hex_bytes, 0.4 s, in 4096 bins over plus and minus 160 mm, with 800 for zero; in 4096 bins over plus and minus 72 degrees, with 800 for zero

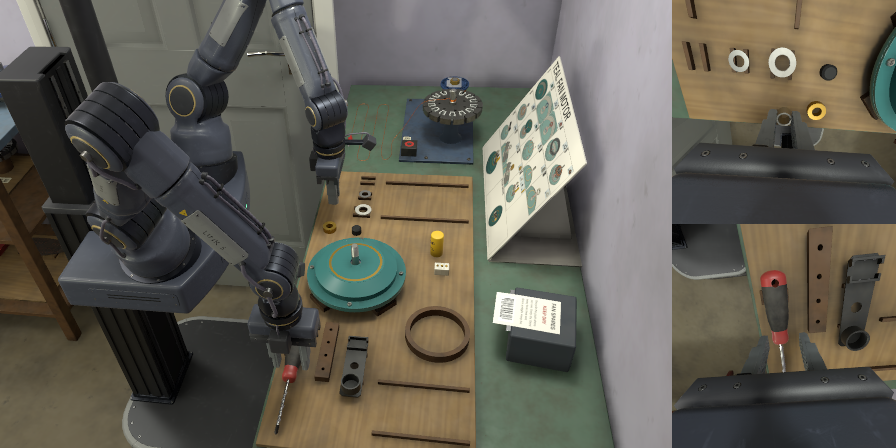R -137 899 664, 0 100 -1, 99 0 -16, 40. L -63 892 1113, 0 100 0, -16 0 -99, 19. Base. Camera 958, -4 66 75, 100 6 0

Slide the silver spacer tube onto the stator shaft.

905BBA7A47FE7FF7F2864964B965D9800800800FEF800800800
